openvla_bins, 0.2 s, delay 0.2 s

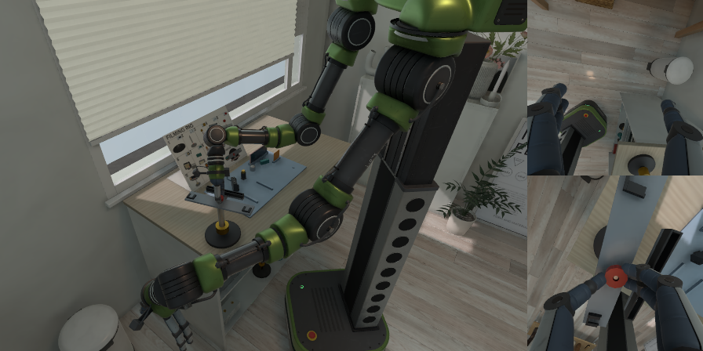R -168 82 1198, 0 80 61, -7 -60 79, 19, tips 0 -19 144, 12 17 146, -12 18 145. L -250 377 795, -10 82 57, -84 -37 39, 126, tips 0 75 145, 12 -74 147, -12 -74 147. Base. Camera 1803, 1 -80 -60

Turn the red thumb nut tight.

128 127 128 129 133 132 9 128 128 128 128 128 128 128 128 128 128 128 128 128 128 128 255 128 128 128 128 128 128 128 128 128 128 128 128
